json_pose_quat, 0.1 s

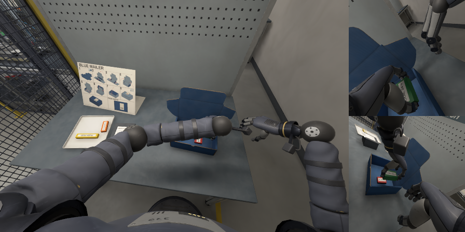R 456 -318 173, 13 12 -98, 73 66 18, 50, tips 15 14 125, 21 79 125, 4 79 125, -13 79 121, -27 82 109. L 488 -169 124, 0 0 -100, -99 15 0, 65, tips 15 -6 124, 24 -86 125, 7 -86 125, -10 -42 56, -22 -42 51. Base. Head 4 51. Camera 126 6 680, 63 5 -78, 8 -100 0
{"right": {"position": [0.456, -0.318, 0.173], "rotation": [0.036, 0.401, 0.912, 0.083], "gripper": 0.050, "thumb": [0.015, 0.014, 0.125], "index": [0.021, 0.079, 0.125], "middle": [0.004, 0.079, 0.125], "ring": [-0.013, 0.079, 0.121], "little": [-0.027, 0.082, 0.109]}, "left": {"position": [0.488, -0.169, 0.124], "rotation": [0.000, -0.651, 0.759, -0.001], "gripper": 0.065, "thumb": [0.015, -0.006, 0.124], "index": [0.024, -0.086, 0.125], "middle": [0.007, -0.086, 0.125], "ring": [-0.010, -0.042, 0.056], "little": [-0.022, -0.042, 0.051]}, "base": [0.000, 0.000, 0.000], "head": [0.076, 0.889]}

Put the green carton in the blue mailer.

{"right": {"ring": [-0.012, 0.079, 0.121], "little": [-0.028, 0.082, 0.109]}, "left": {"position": [0.490, -0.170, 0.097], "rotation": [0.001, -0.648, 0.762, 0.000], "gripper": 0.050, "thumb": [0.016, -0.025, 0.123], "index": [0.023, -0.077, 0.125], "middle": [0.006, -0.077, 0.124], "ring": [-0.011, -0.041, 0.057], "little": [-0.021, -0.041, 0.051]}}
